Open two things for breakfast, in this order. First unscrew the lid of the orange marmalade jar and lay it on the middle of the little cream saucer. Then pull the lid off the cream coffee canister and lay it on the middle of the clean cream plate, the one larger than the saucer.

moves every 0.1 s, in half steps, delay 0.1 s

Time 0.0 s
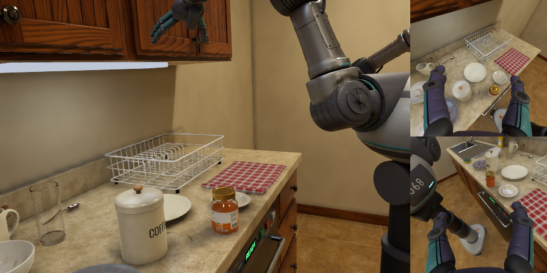C512 R597525487432546443441512580083t500450596i508549597m492549597e657481472 L487482406468552579594505534083t500550596i508451597m492451597e543463407

hold
R489508492501502502500 L504512505493508508500
R474524482500506504500 L508532512479518521500
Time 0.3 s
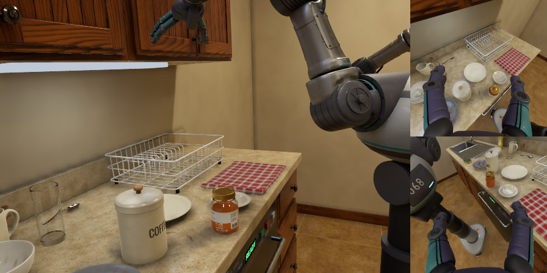C512 R597526486432546443441512580083t500450596i508549597m492549597e657481472 L487483406468552579594506534083t500550596i508451597m492451597e543463407

R454540469500512509500 L512554521465530534500
R439550460499514512500 L516570530454544544500
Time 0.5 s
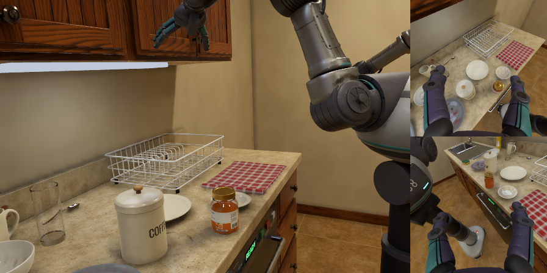C512 R591530483428544446444510582083t500450596i508549597m492549597e656482473 L488489408470559575595522521083t500550596i508451597m492451597e545463411

R432556455499516512500 L518578533449552546500e511512550
R429558454499516512500 L520580533449556546500e510516553
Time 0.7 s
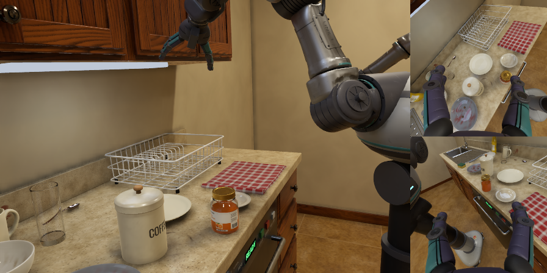C512 R586534480425541449447509585083t500450596i508549597m492549597e655484474 L490495411472565571593536503083t500550596i508451597m492451597e545463413

R429560454500516513500 L520582533450560544500e512518549
R431560453500516513500 L520582533450564539500e513518545
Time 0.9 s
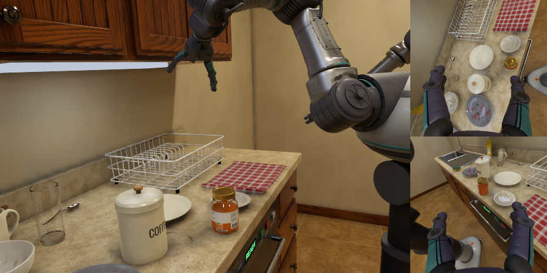C512 R578541475420538453452507588083t500450596i508549597m492549597e653488477 L492504414475573563584549477083t500550596i508451597m492451597e547465419

R431558453498518514500 L520580533453568536500e512520543
R428558452498518514500 L518580533456570532500e511524541
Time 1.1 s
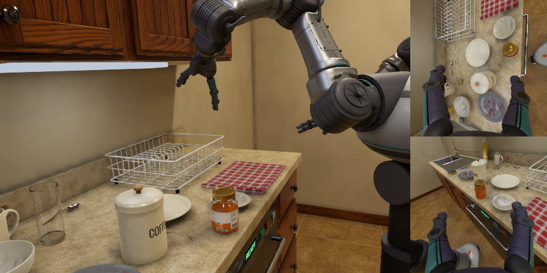C512 R571547470416533458457505590083t500450596i508549597m492549597e650495481 L494513418478581555568553449083t500550596i508451597m492451597e548467424

R431558453500516513500 L517578532458570529500e510526540
R436554455501514511500 L516574530460568523500e507526539
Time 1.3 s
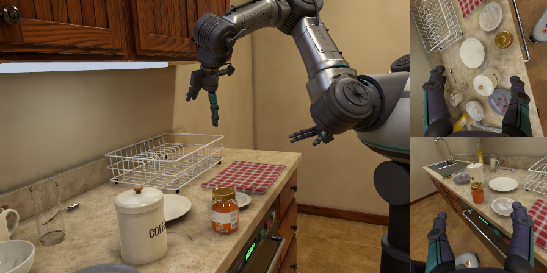C512 R563553465411528463463504593083t500450596i508549597m492549597e649508485 L496522421482586547546550426083t500550596i508451597m492451597e549469428

R437552457499514512500 L518574529463568520500e507526539
R435554456500516513500 L519576531464574517500e506530539
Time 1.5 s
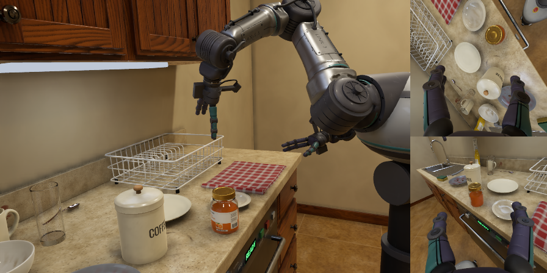C512 R556559460409525468467502595083t500450596i508549597m492549597e647525485 L498530424485591538522541411083t500550596i508451597m492451597e550472432

R432558455500518513500 L518580533462578514500e506536539
R429558454497518512500 L518582533463580511500e506540539
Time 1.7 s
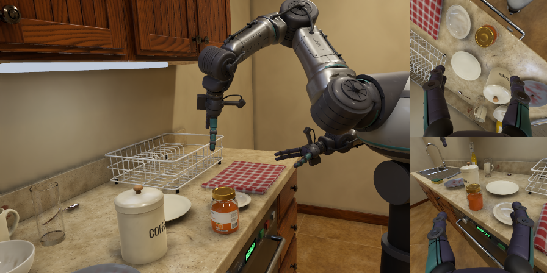C512 R549565456406521473473501596083t500450596i508549597m492549597e644544480 L500538427489595529494528404083t500550596i508451597m492451597e551475437

R428558452498516514500 L518582533465582506500e502542537
R428558452498516514500 L517582532467582500500e492528521
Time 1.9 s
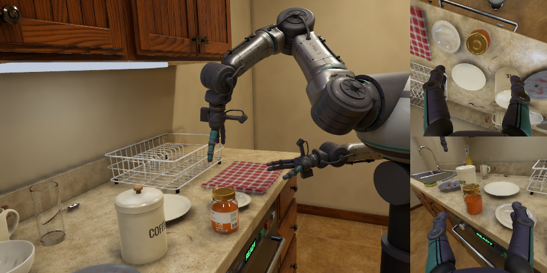C512 R541571451404516479479501598083t500450596i508549597m492549597e639558470 L502547431493598518465515407083t500550596i508451597m492451597e551480441

R435554456499516512500 L518576529472576498500e482510504
R450542464498512510500 L514558524480562496500e478500495
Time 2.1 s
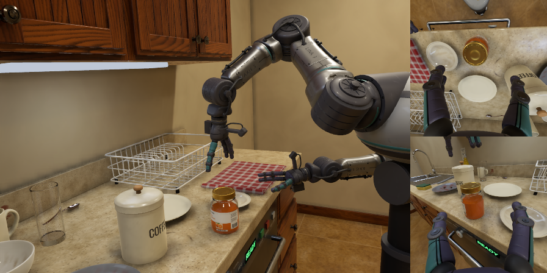C512 R534577447402511485485500599083t500450596i508549597m492549597e633566460 L504556434497600508439505421083t500550596i508451597m492451597e551483444

R466528476499508507500 L510536517488542497500e481498493
R484514490 L504518509493520499500e488496493
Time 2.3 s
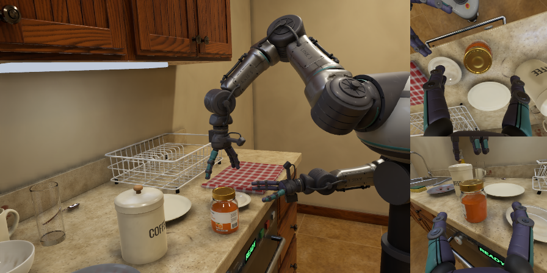C512 R529581443401508489489500599083t500450596i508549597m492549597e627569452 L505562436500600502424501435083t500550596i508451597m492451597e548483443

Le492496493
R502500499 L500500500
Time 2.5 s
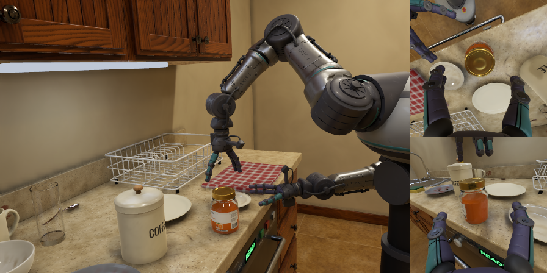C512 R528582443401507490490500599083t500450596i508549597m492549597e625569449 L506563437500600500421500439083t500550596i508451597m492451597e547483442

hold
hold
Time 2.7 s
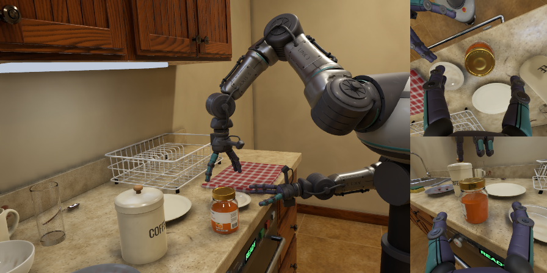C512 R528582442401507490490500599083t500450596i508549597m492549597e625569449 L506563437500600500421500439083t500550596i508451597m492451597e547483442

L501512497t500499500i500501500m500501500
L501528497t500495500i500505500m500505500
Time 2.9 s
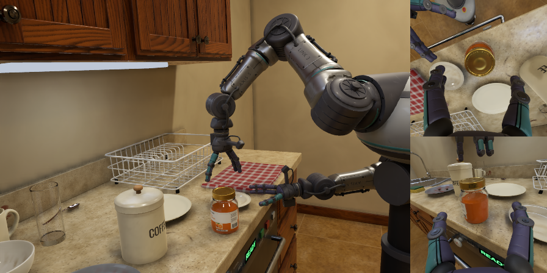C512 R528582443401507490490500599083t500450596i508549597m492549597e625569449 L506563437500600500421500439083t500550596i508451597m492451597e547483442

L499542498
L499548498t500495500i500505500m500505500e457514494
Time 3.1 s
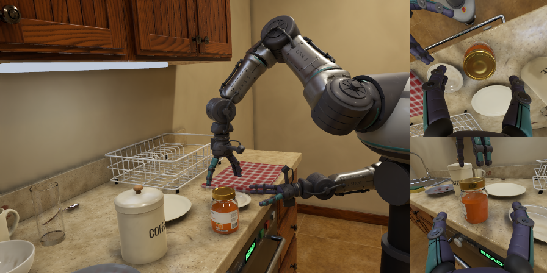C512 R528582442401507490490500599083t500450596i508549597m492549597e625569449 L506567437500600500421500439082t500547596i508454597m492454597e545484442

L499540498t500496501i500503501m500503501e459508489
L499528498t500484502i500512502m500512502e469506490
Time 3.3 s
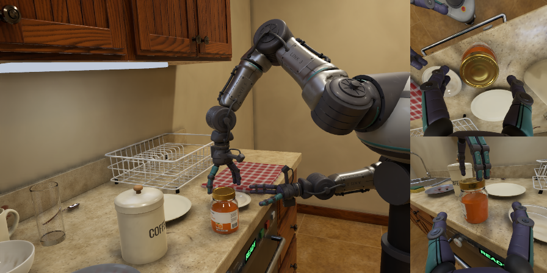C512 R528582443401507490490500599083t500450596i508549597m492549597e625569449 L506572436500600500421500439076t500544596i508456597m492456597e541485442

L500516500t500499500i500501500m500501500e480504492
L500508500t500494501i500506501m500506501e488500493
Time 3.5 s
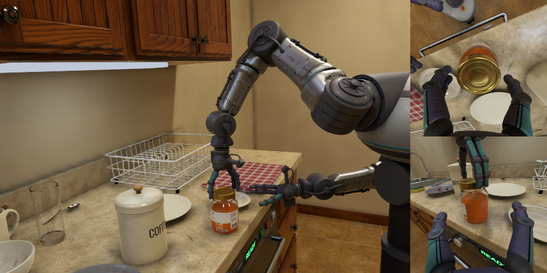C512 R528582442401507490490500599083t500450596i508549597m492549597e625569449 L505575436500600500421500439065t500537598i508461598m492461598e537486441

Lt500507498i500495498m500495498e494500496
hold
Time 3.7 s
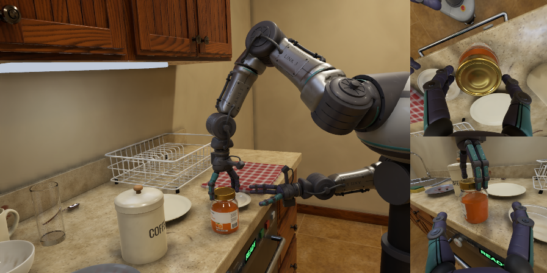C512 R528582443401507490490500599083t500450596i508549597m492549597e625569449 L505575436500600500421500438065t500538598i508462598m492462598e536486440

hold
hold
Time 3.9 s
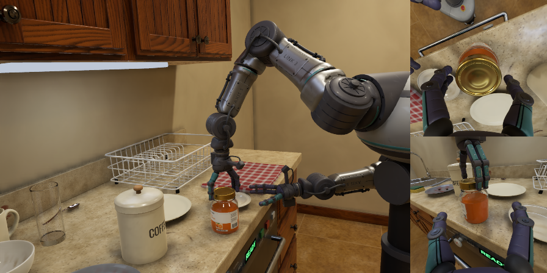C512 R528582443401507490490500599083t500450596i508549597m492549597e625569449 L505575436500600500421500439072t500542596i508459597m492459597e536486440

Lt500496500i500502500m500502500
Lt500492500i500506500m500506500
Lt500489500i500509500m500509500
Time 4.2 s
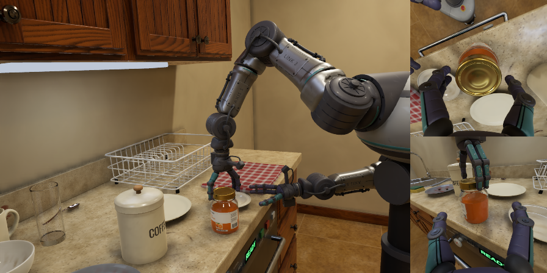C512 R528582443401507490490500599083t500450596i508549597m492549597e625569449 L505575436500600500421500439071t500541596i508459597m492459597e536486440

Lt500490500i500511500m500511500
Li500511500m500511500
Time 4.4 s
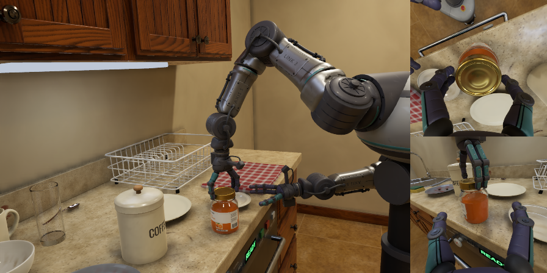C512 R528582443401507490490500599083t500450596i508549597m492549597e625569449 L505575436500600500421500439059t500535596i508464597m492464597e536486440

Lt500505500i500501500m500501500
Lt500489500i500511500m500511500
Lt500472496i500521498m500522498
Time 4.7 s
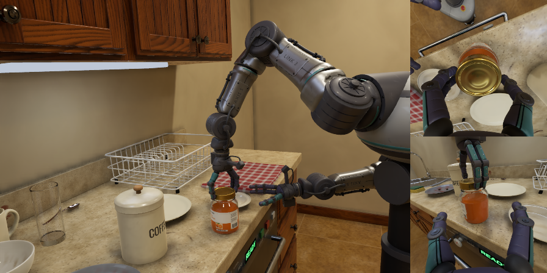C512 R528582443401507490490500599083t500450596i508549597m492549597e625569449 L505575436500600500421500439057t500535596i508467597m492467597e536486440

R497500499 L500498500t500462489i500530493m500531493
R495500498 L500488500i500530493
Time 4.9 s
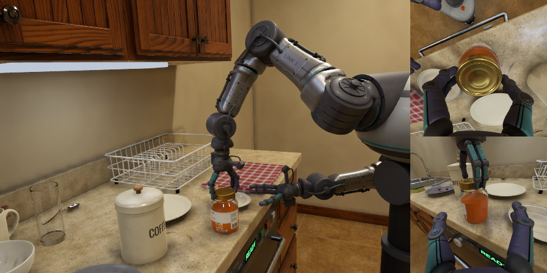C512 R528582443401507490490500599083t500450596i508549597m492549597e625569449 L505575436500600500421500439054t500534596i508469597m492468597e536486440

R493500499 L502478499t500462485i500533490m500533490
R488498499 L508468503t500462486m500533490
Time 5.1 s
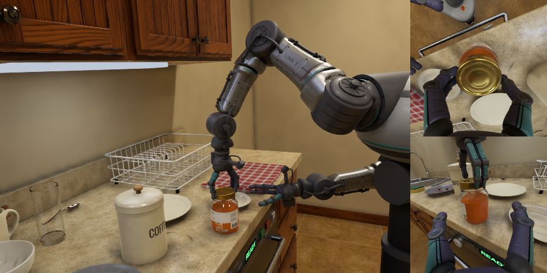C512 R527582442401507490490500599083t500450596i508549597m492549597e624569449 L505575436500600500421500439053t500533596i508469597m492469597e536485440

R486498498 L518464505
R486500498 L531470510
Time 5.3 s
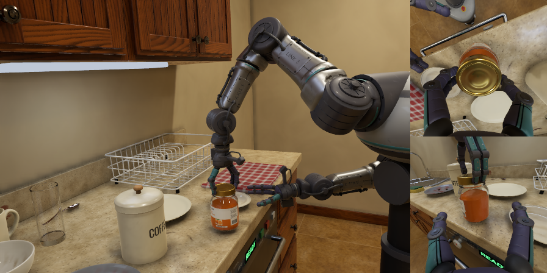C512 R526582442401507490490500599083t500450596i508549597m492549597e623568449 L506572437500600500421500438052t500533596i508469597m492469597e539484440

R486500498 L543484515
R484500499 L548492517
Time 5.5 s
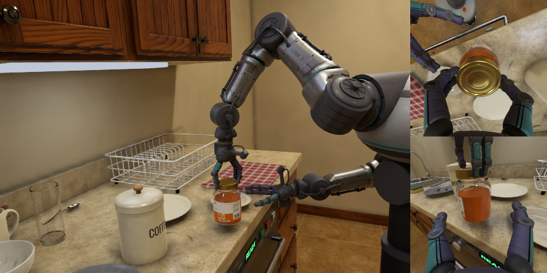C512 R525582442401507490490500599083t500450596i508549597m492549597e621567449 L509569438500600500421500439052t500533596i508470597m492469597e542481440

R485500496 L545496516
R488500497 L537498513
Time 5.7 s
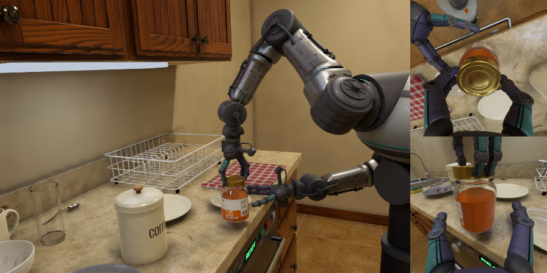C512 R523582442401507490490500599083t500450596i508549597m492549597e619566449 L514568439500600500421500439052t500533596i508470597m492469597e547480440

R490500498 L528498509
L515496504
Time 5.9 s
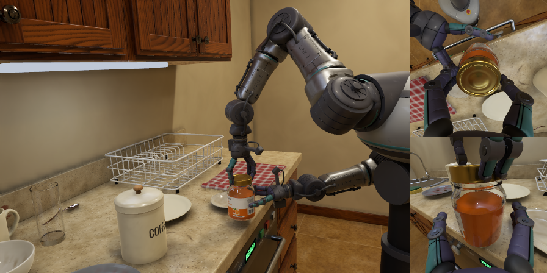C512 R521582442401507490490500599083t500450596i508549597m492549597e617565448 L518568441500600500421500439052t500533596i508470597m492469597e550479440

L505496502
hold
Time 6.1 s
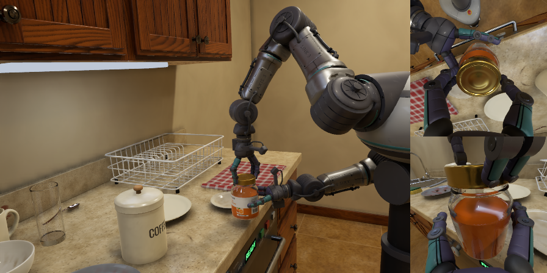C512 R521583442401507490490500599083t500450596i508549597m492549597e617565448 L520568442500600500421500438052t500533596i508470597m492469597e551479440

hold
hold
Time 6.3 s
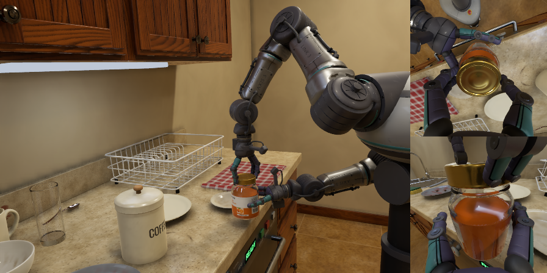C512 R521583442401507490490500599083t500450596i508549597m492549597e617565448 L520568442500600500421500438052t500533596i508470597m492469597e551479440

Rt500502500i500498500m500498500
Rt500505500i500495500m500495500
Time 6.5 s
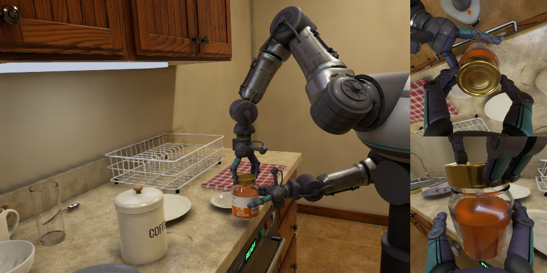C512 R521583442401507490490500599083t500450596i508549597m492549597e617565448 L520568442500600500421500439052t500533596i508470597m492469597e551479440

Rt500508500i500492500m500492500
Rt500510500i500490500m500490500
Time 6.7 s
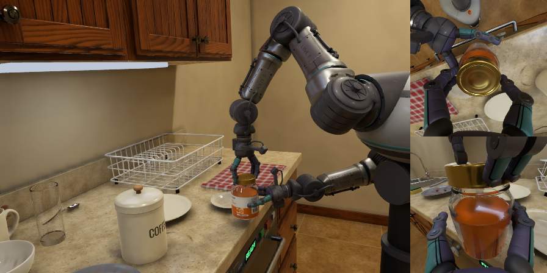C512 R521583442401507490490500599083t500452596i508547597m492547597e617565448 L520568442500600500421500439052t500533596i508470597m492469597e551479440

Rt500510500i500489500m500489500
Rt500508500i500502500m500489500
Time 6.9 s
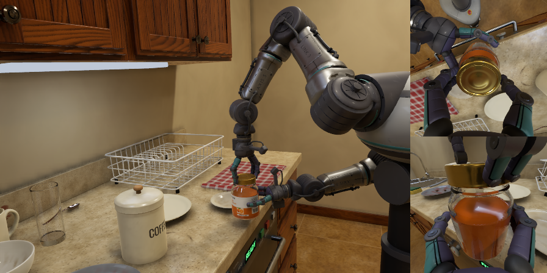C512 R521583442401507490490500599072t500458596i508542597m492541597e617565448 L520568442500600500421500439052t500533596i508470597m492469597e551479440

Rt500504500i500499500m500501500
Rt500511502i500487501m500490501
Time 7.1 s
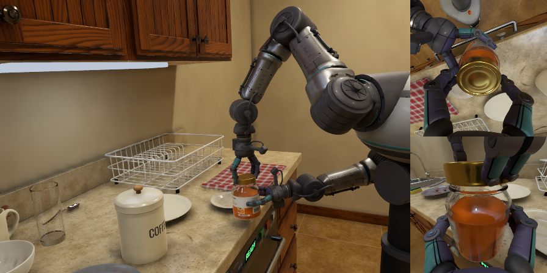C512 R521583442401507490490500599066t500461596i508540597m492538597e617565448 L520568442500600500421500438052t500533596i508470597m492469597e551479440

Rt500527498i500474499m500476499
Rt500537493i500466497m500465496
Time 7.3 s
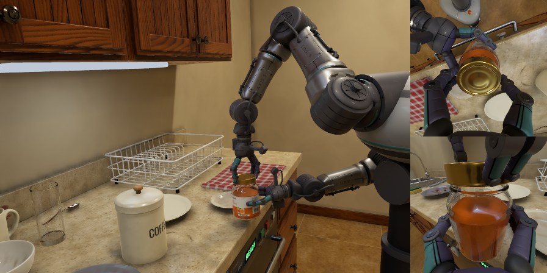C512 R521583442401507490490500599066t500462596i508540597m492540597e617565448 L520568442500600500421500439052t500533596i508470597m492469597e551479440

Rt500537492 L502498499500496500500
Rt500538490i500466495m500465494 L503498501500482500500
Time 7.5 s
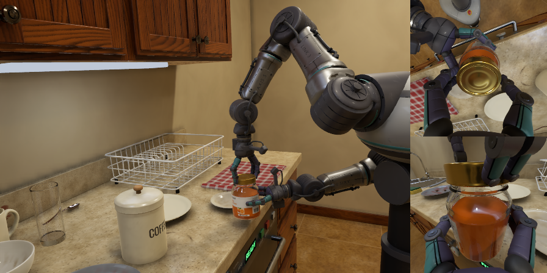C512 R521583442401507490490500599063t500463597i508539597m492538597e617565448 L520568442500600500421500439052t500533596i508470597m492469597e551479440

L501496502500466500500
L500496500502444499500
